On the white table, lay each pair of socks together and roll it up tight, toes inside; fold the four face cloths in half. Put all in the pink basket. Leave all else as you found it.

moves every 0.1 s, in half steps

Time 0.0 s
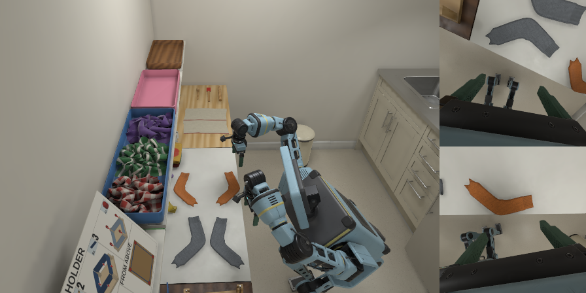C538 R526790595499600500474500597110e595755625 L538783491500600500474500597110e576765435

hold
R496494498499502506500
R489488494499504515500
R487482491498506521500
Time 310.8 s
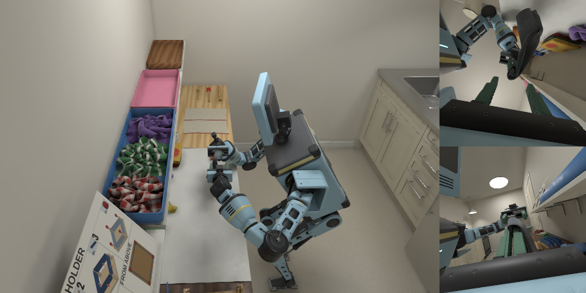C538 R501760562504463407400501495006e548834641 L500754542496526597400501496059e553760433

R499498502500500500500 L500500500500500500500
hold
R500500500
hold
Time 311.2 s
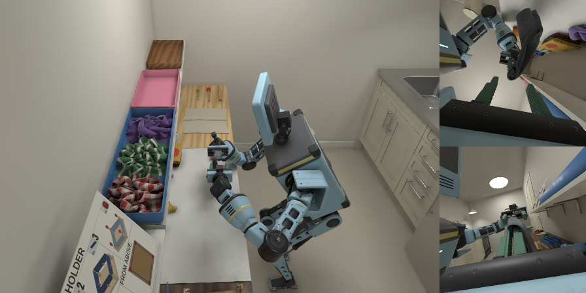C538 R501760562504463407400501495006e548834641 L500754542496526597400501496059e553760433

hold
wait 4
L499502506
L500502513
L498504521497500501500
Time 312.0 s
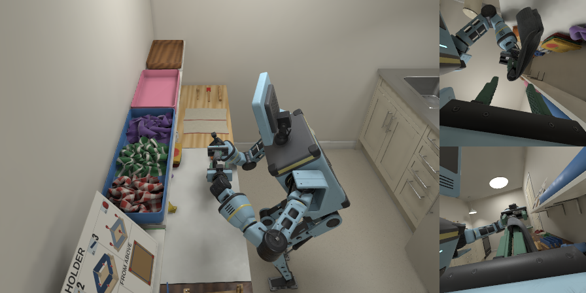C538 R501760562504463407400501495006e548834641 L500754544496526596400501496059e552760434

L496506525496500500500
L495506527496500500500
L495506527496500500500
L497506528
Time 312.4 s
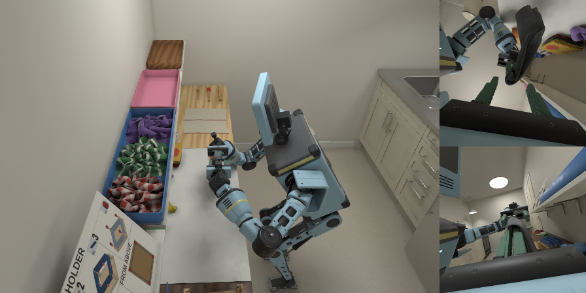C538 R501760562504463407400501495006e548834641 L499755550496529596400500496059e547758437

L497506528497498501497
L499508527
L499508527497500501497
L500508525500500500497
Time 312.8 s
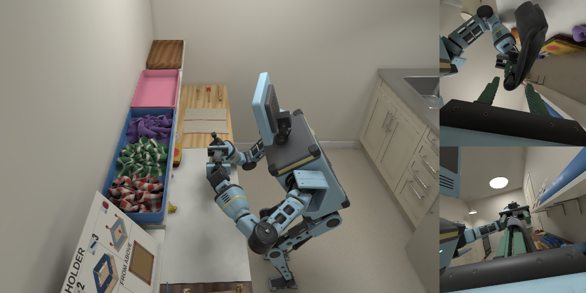C538 R501760562504463407400501495006e548834641 L499757556496531595400500496053e543757440

L499506522500500500497
L501506519500500500497
L504504514500500500497
L503502506500500500497
